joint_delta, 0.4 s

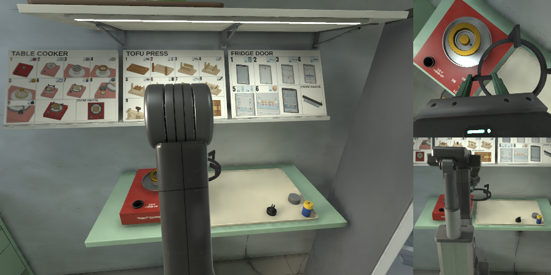R joints -3 28 73 14 65 -44, 617 18 180, 23 23 -94, 68 -73 -1, 45. Torso joints 402. Base. Head -5 24. Camera -76 -8 618, 91 -8 -41, -9 -100 0

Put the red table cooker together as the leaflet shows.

R392485500472484597490 B500500500
